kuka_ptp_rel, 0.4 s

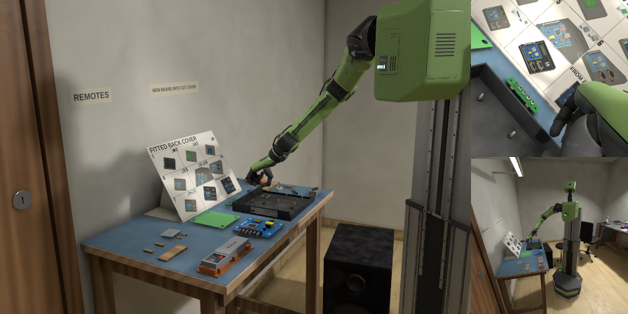R joints -39 59 80 -19 78, 269 -593 59, 2 -12 -99, 85 -52 8, 10, tips 17 29 107, 18 64 108, 7 44 74, -10 40 66. Torso joints 911. Base. Camera 778 867 534, -27 -94 -22, -96 28 -3

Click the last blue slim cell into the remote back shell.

PTP_REL {A1 -6.81, A2 1.39, A3 -15.48, A4 30.12, A5 -9.08}
GRIP(10.3)
